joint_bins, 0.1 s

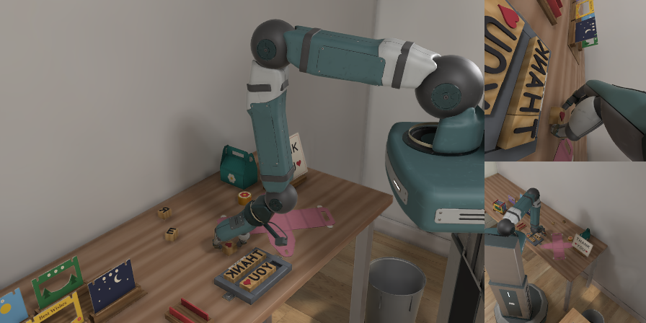R joints 20 75 114 -56 -46, 499 -172 26, 14 -51 -85, 97 26 1, 22, tips 16 21 125, 15 74 125, 6 43 74. Torso joints 829. Base. Camera 347 900 811, 9 -89 -45, -100 -9 -3

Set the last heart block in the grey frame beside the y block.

128 128 128 128 128 18 128 129 127 128 126 127 128 128 127 128 128 128 128
